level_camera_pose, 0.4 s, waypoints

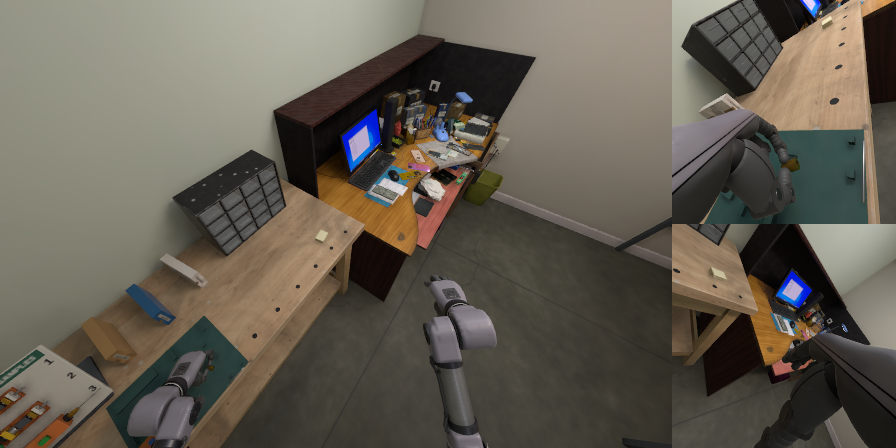R 309 696 240, 21 97 10, -7 -9 99, 96, tips 15 -12 123, 26 105 124, 5 106 125, -16 106 122, -40 102 103. L -423 878 83, 0 100 3, 10 3 -99, 0, tips 16 -36 108, 22 -54 110, 5 -45 63, -12 -42 56, -28 -39 51. Base. Camera 1804, 0 79 62, 100 0 0
R577674310521597510493491599096t500500500i500500500m500500500r500500500l500500500 L394720271500600503510503401000t500500500i500500500m500500500r500500500l500500500 B500500500

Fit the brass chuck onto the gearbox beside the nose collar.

L395718265503600502441504419000t503484491i499515488
